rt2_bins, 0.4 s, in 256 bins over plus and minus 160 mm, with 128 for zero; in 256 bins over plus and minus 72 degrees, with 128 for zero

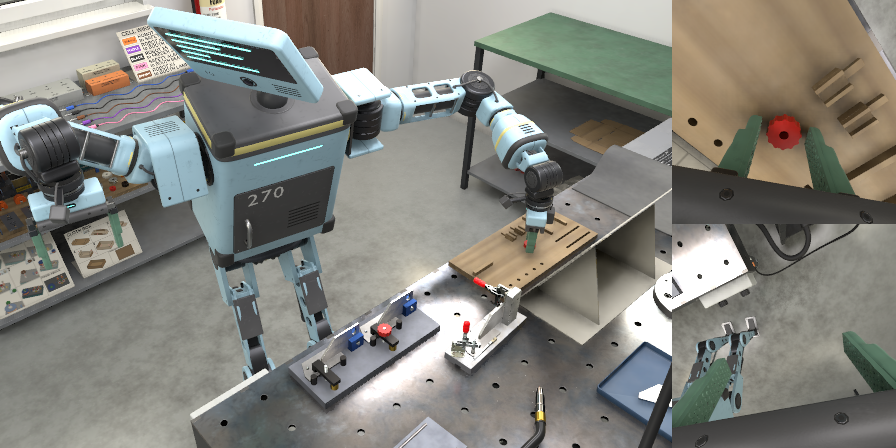R 337 -482 425, 0 0 -100, 0 -100 0, 110. L 353 593 34, 0 0 -100, -73 68 0, 44. Base. Camera 1329 -505 1125, -71 37 -59, 48 88 -2

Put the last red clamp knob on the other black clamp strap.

0 128 128 128 128 128 128 0 128 128 128 128 128 128 255 128 128 128
